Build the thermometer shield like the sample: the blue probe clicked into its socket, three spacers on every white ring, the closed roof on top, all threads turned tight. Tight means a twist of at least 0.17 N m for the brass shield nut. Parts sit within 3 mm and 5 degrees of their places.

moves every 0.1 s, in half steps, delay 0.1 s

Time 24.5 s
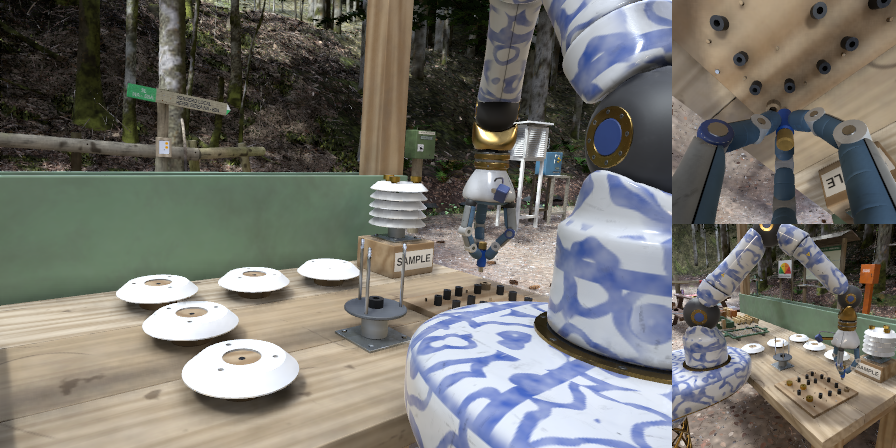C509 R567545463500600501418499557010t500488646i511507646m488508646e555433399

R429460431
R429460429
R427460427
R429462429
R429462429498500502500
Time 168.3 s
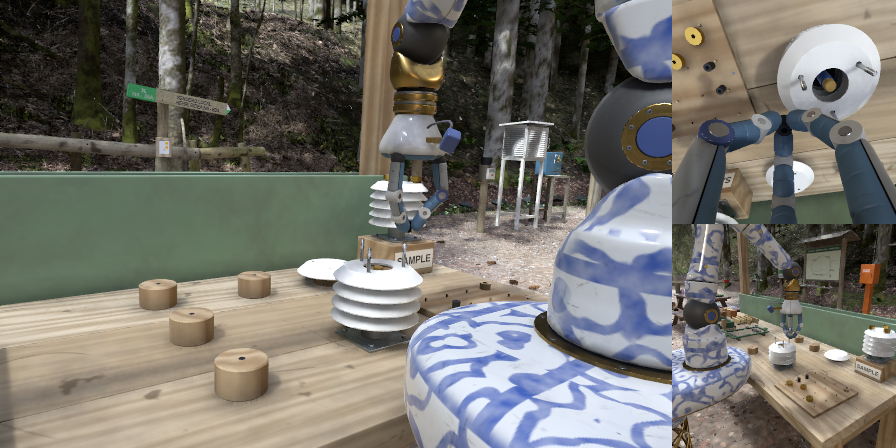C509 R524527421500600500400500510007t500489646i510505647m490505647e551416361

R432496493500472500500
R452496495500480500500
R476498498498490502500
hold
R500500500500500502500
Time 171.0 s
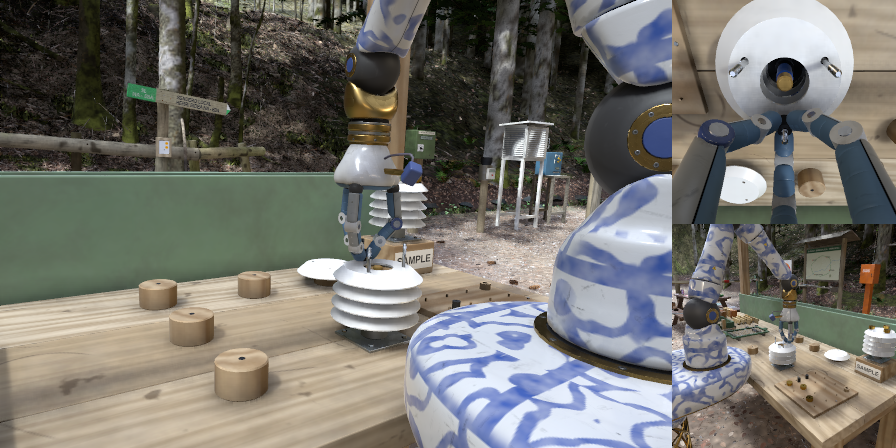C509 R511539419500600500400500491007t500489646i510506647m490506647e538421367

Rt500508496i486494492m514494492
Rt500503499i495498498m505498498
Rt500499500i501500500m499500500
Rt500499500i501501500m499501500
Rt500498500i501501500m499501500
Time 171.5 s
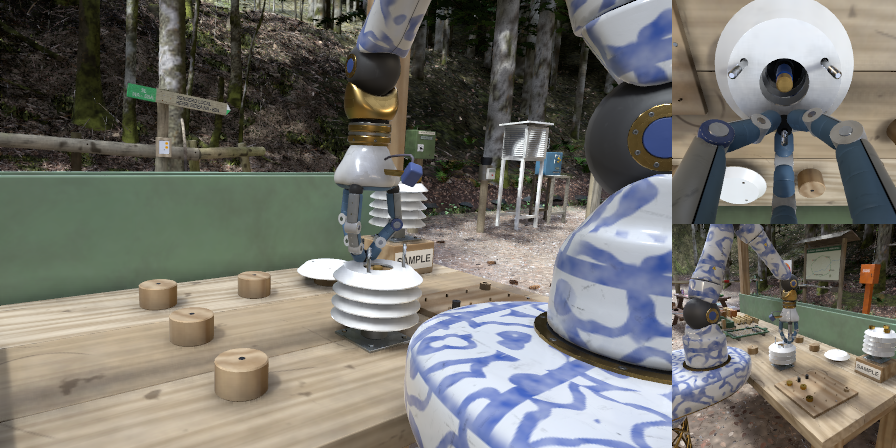C509 R511539419500600500400500491010t500487647i511506647m489506647e539421367

Rt500498500i502501500m498501500
Rt500494499i505503499m495503499
Rt500495500
Rt500497500i503502500m497502500
hold
R500496500
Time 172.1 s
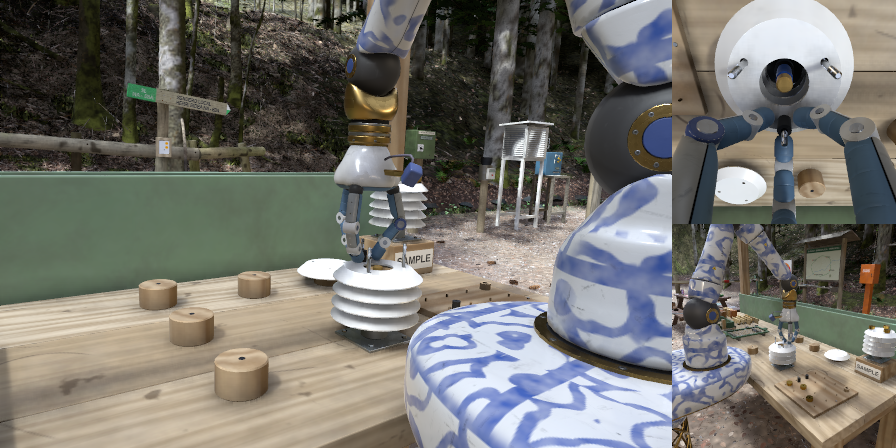C509 R511539419500600500400500491021t500481646i516509646m484509646e538421367

R500474500
R504454502
R518446508
R532456514500504500500
R552496521500506498500
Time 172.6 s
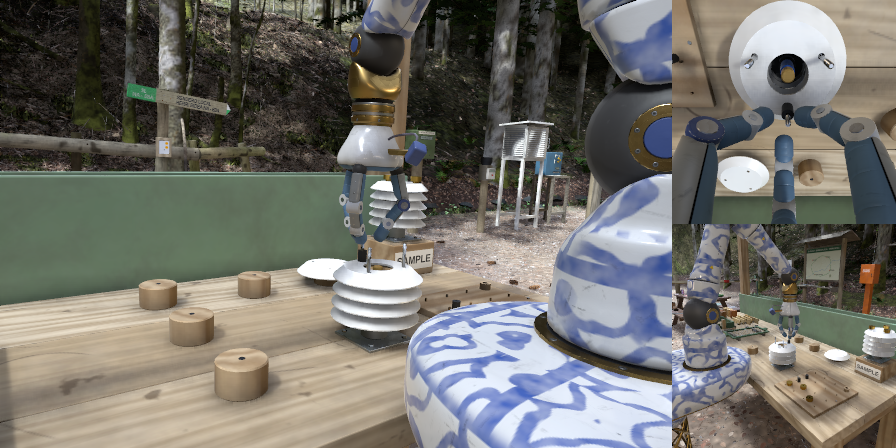C509 R513531420499600500400499491022t500481646i516509647m483510647e544419364

R566538529500506498500
R572556533500508500500
R574558533500508500500
R574558529500508498500
R574558531502506498500
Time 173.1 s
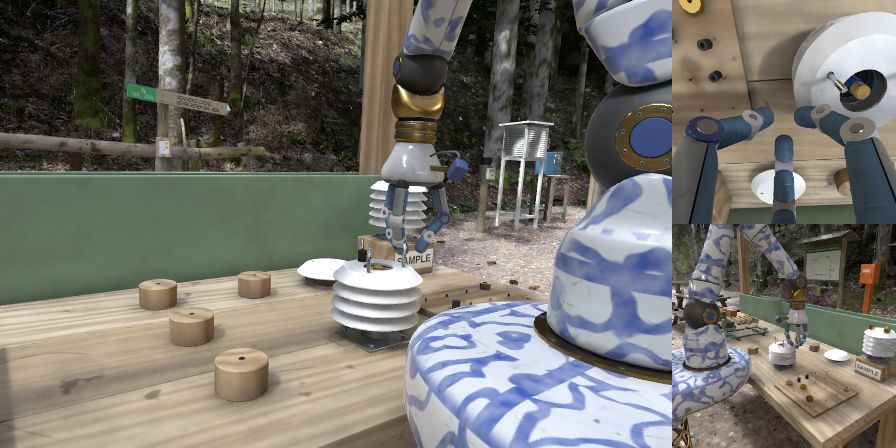C509 R532541428500600499400500498022t500481646i516509647m483510647e543422374

R572556531502506500500
R570552529500508500500
R554542523
R536530516502504498500e500516530
R520514506e496508514
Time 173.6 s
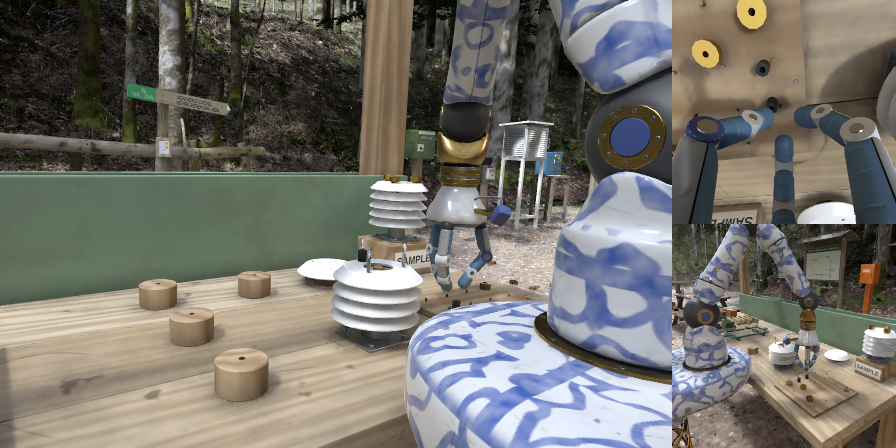C509 R548554435500600499400500504022t500481646i516509647m483510647e544427386

Re498502502
hold
hold
hold
R500508500500506500500
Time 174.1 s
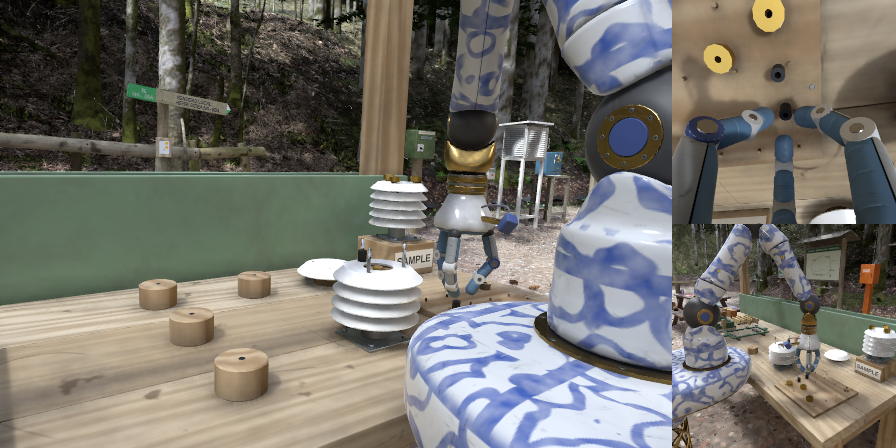C509 R551555436500600500400500505022t500481646i516509647m483510647e544428388

R500518500500512500500
R500528500500510500500
R500530498
R500518498500502502500
R500504500
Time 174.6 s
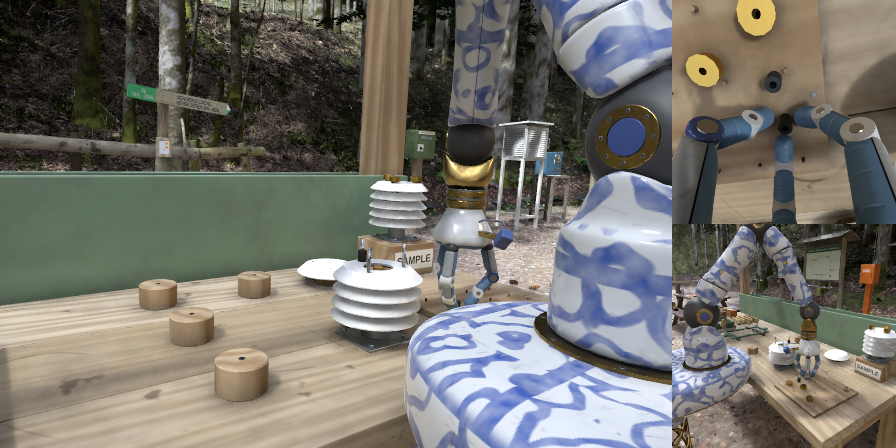C509 R551561436500600500401500511022t500481646i516509647m483510647e543431392

R500500500500500500500
hold
Rt500502500i497498500m503498500
Rt500504500i495497500m505497500
Rt500504500
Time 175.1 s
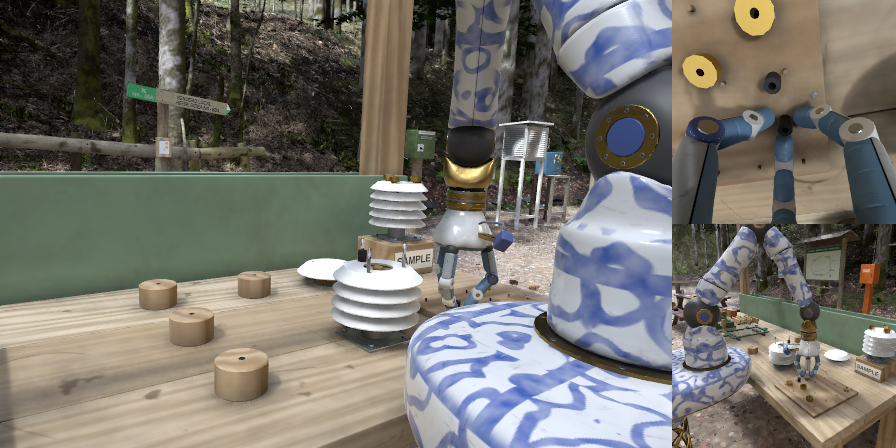C509 R551562436500600500401500511019t500482646i515509647m485509647e543431392

Rt500504500i495497500m505497500
Rt500504500i495497500m505497500
Rt500504500i495497499m505497499
Rt500502499i496498498m504498498
Rt500507496i490494493m510494493
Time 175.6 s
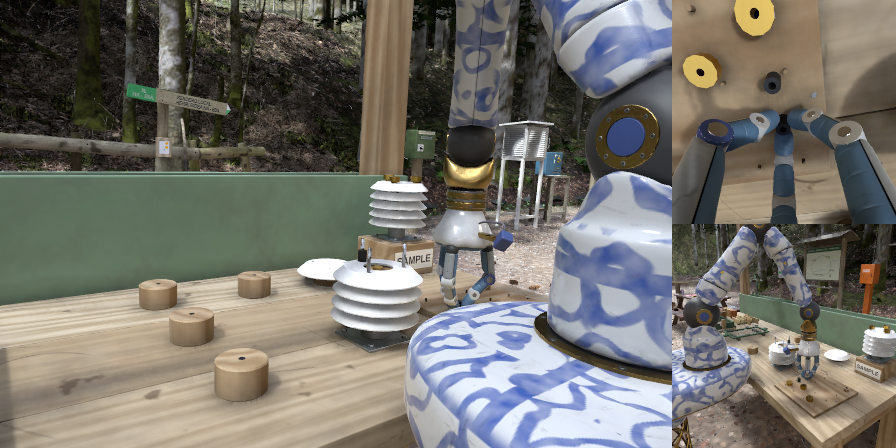C509 R551561436500600500401500511009t500487647i511506648m489506648e543431392

Rt500511493i484491489m516491489
Rt500512493i483491489m517490489
R500496500i484492490m516491490
R498474500
R496448496
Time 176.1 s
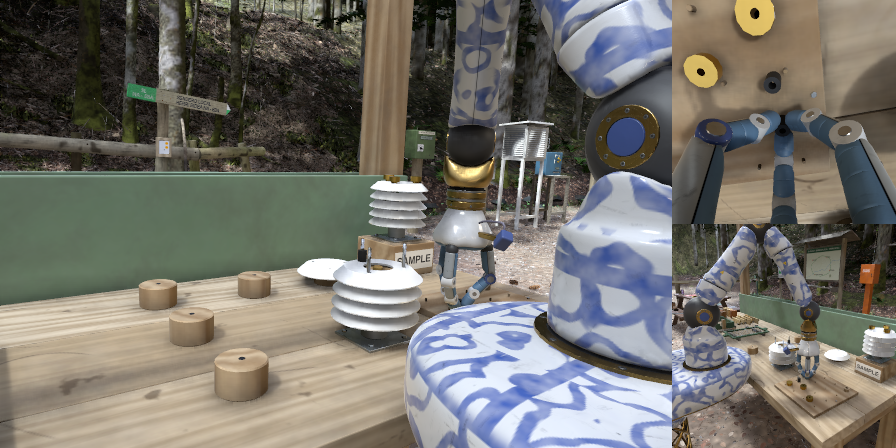C509 R551559436500600500401500512007t500488646i510505646m490506646e543430391

R482428482500496500500
R464420470500494500500
R452420461500492500500
R445424455498490500500
R441428453498488500500
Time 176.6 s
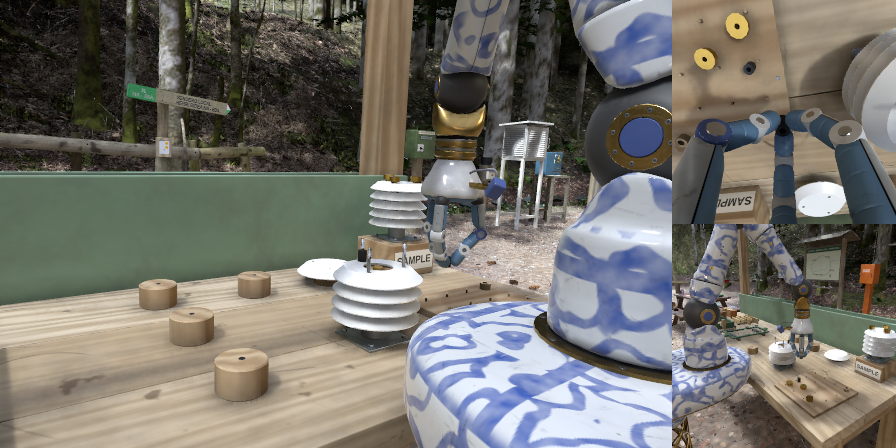C509 R542541429500600501400500507007t500488646i510505646m490506646e546421374

R437434451498488500500
R433450445498490500500
R427470439498490500500
R421484435498490500500
R423492437500490500500
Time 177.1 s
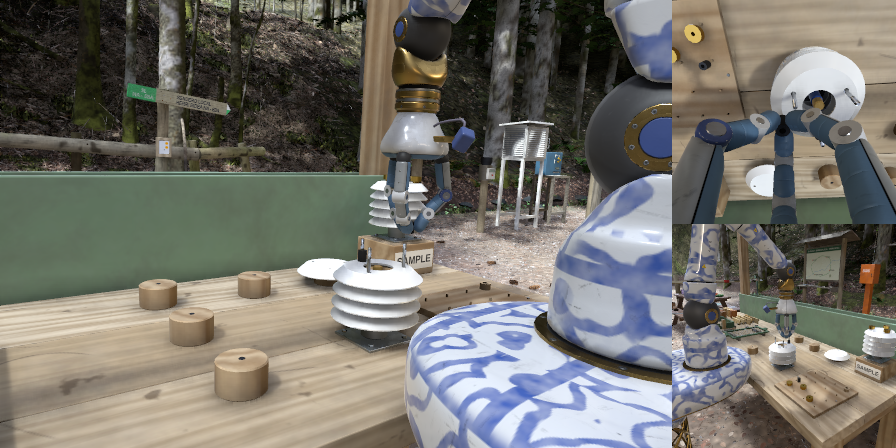C509 R524527414500600500400500496007t500488646i510505646m490506646e555416358

R439496449500492502500i484493490m516490489
R458498464498494502500
R478500482
hold
hold
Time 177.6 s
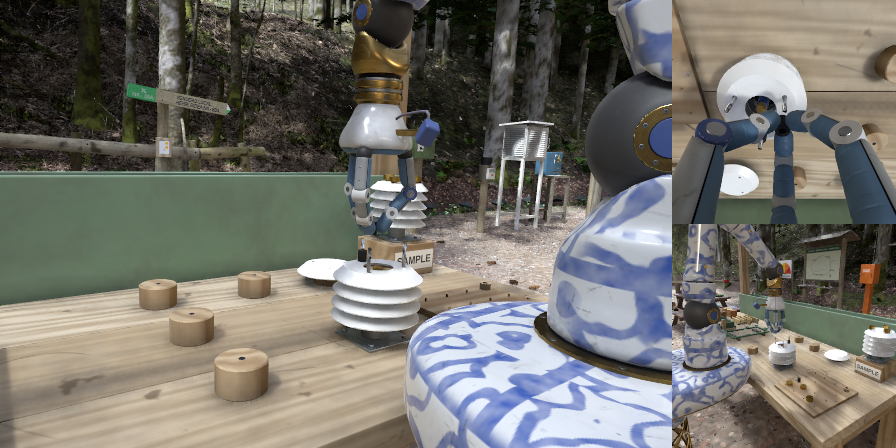C509 R512527404500600500400500491007t500488646i509505646m490505646e555415355

hold
hold
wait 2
R498508498
R498518498
R498518500
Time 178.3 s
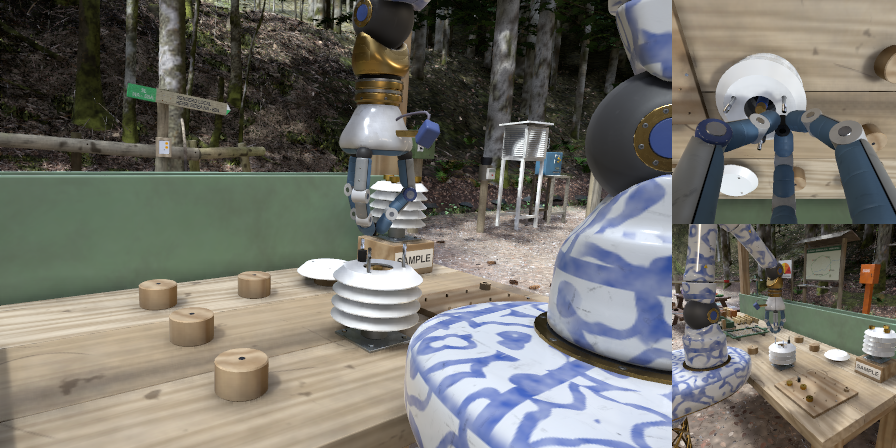C509 R512527404500600500400500491007t500488646i509505646m490505646e554415355

R500514500
R500512498
R500510500
R500506500
hold
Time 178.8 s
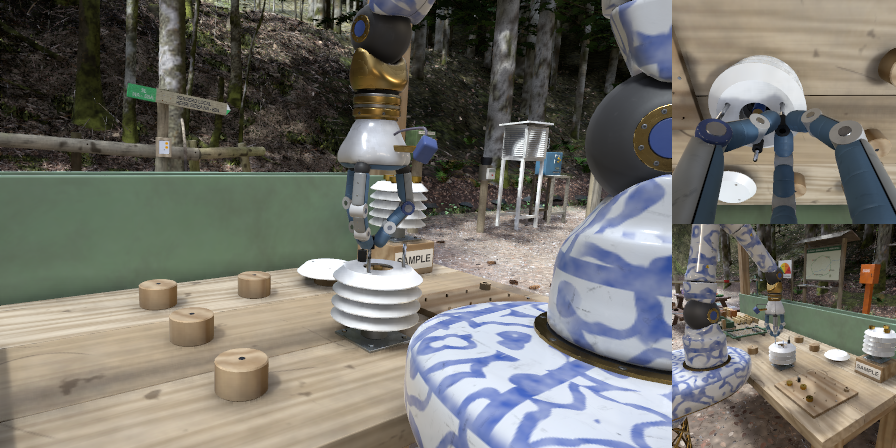C509 R512531404500600500400500491007t500488646i509505646m490505646e551416357

hold
hold
R500516500
R500532500
R500534500
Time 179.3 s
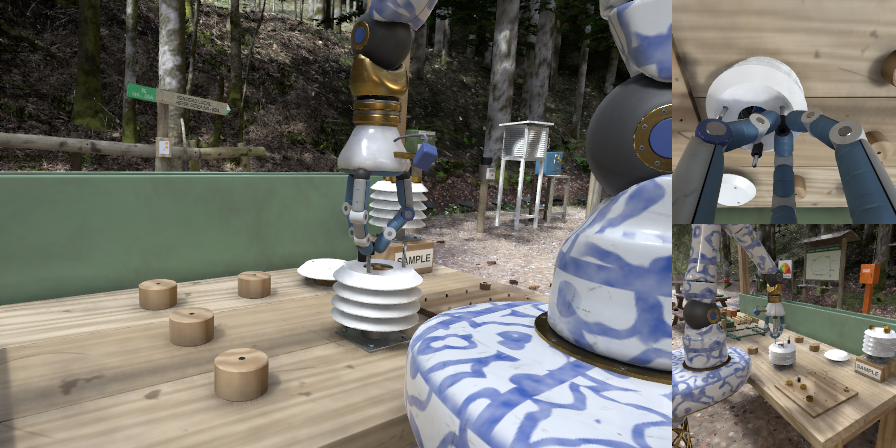C509 R512534404500600500400500491007t500488646i509505646m490505646e550416357

R502528500i484494491m515489489
R502516500
hold
R500500500
hold
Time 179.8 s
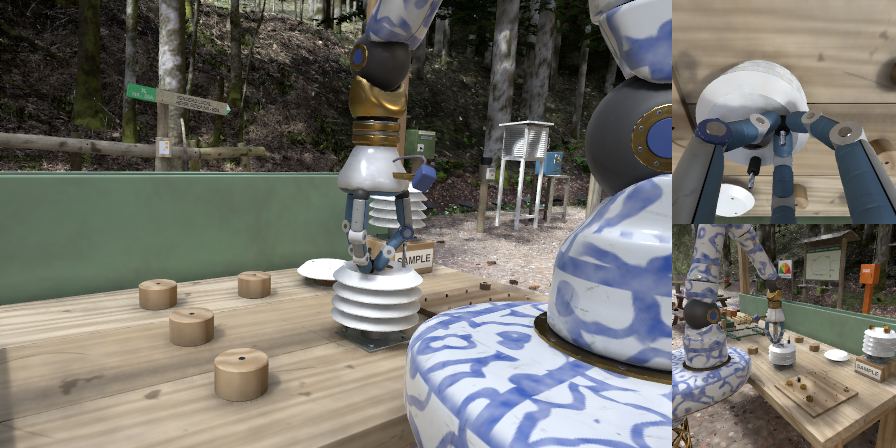C509 R512539404500600500400500491007t500488646i509506646m489505646e546417360

Rt500509496i489494494m513493493
Rt500503499i496498498m504497498
Rt500499500i501500500m499500500
Rt500499500i501501500m499500500
Rt500498500i501501500m499501500
Rt500498499i502501499m498501499
Rt500496499i503502499m497502499
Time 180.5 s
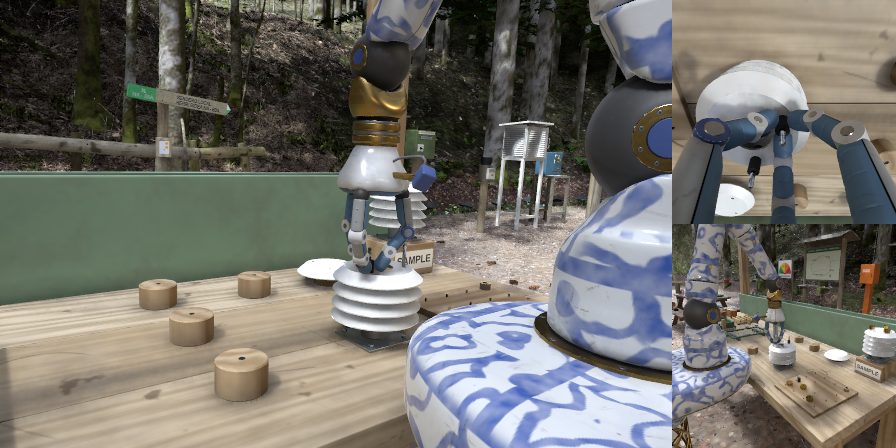C509 R512539404500600500400500491011t500485646i511506647m488506647e546417360

Rt500497500i503502500
Ri504502501m497502501
Ri503502501
R500496500
R500476500t500499501m499501500
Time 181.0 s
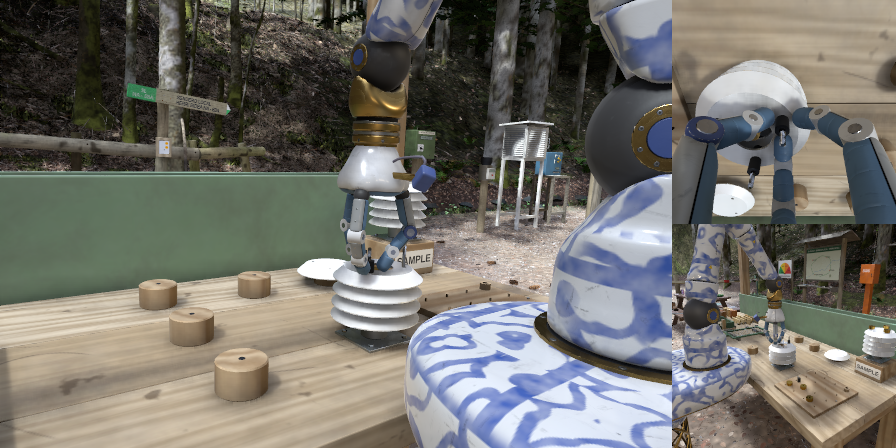C509 R512539404500600500400500491020t500482646i515509646m484508647e546417360

R502452502500498500500i501500500
R514436508500494500500i501500500m500501500
R530434516500488500500
R556464529500480498500
R576500541500472498500
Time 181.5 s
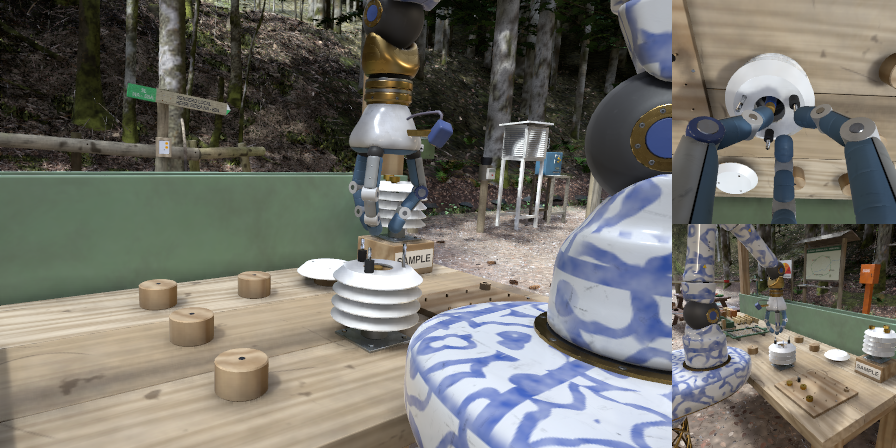C509 R517525406499600500401499484022t500481647i516509647m483510647e556415355

R585518547500468498500
R585528545500468498500
R576544541500468498500
R568558537500470498500
R564568535502470498500e457518558
